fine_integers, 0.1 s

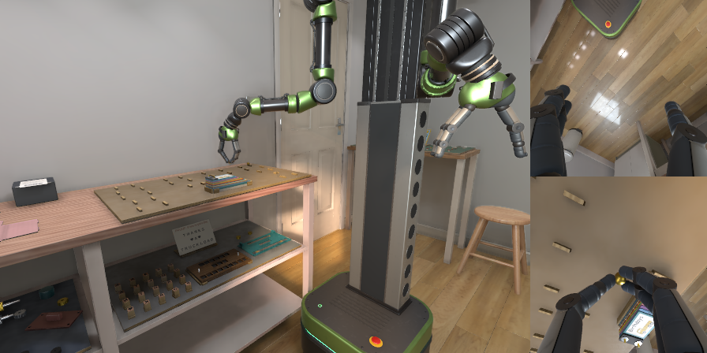R 368 -487 106, -1 -1 -100, -52 86 0, 5, tips 0 -12 145, 12 9 147, -12 11 146. L 321 391 213, 0 0 -100, -58 82 0, 126, tips 0 75 145, 12 -74 147, -12 -74 147. Base. Camera 1018 530 295, -63 -75 -22, -76 65 -3
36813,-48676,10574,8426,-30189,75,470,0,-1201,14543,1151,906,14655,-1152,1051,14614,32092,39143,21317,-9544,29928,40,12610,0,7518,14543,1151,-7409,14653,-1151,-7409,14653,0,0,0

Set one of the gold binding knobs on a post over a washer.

42343,-45127,10509,11169,-29332,-36,0,0,-362,14222,1152,56,14292,-1151,314,14300,32084,39137,21319,-9543,29928,31,12610,0,7519,14542,1151,-7410,14652,-1152,-7410,14652,4,7,-1
